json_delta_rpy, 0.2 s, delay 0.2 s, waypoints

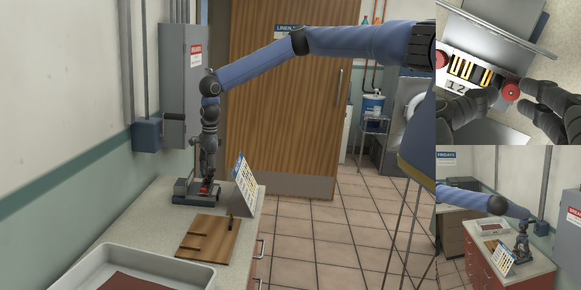R 683 -609 92, 1 0 -100, 22 -97 0, 24, tips 0 -24 177, 15 23 178, -15 23 178. Camera 676 745 650, -2 -95 -30, -100 1 3

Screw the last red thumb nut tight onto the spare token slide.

{"arm": {"position": {"x": 0.1, "y": 0.3, "z": -5.0}, "rotation": {"roll": 0.0, "pitch": 0.0, "yaw": 0.4}, "grip": 0.10, "thumb": {"thumb_x": 0.0, "thumb_y": 5.0, "thumb_z": 0.0}, "index": {"index_x": 0.0, "index_y": -5.0, "index_z": 0.0}, "middle": {"middle_x": 0.0, "middle_y": -5.0, "middle_z": 0.0}}}
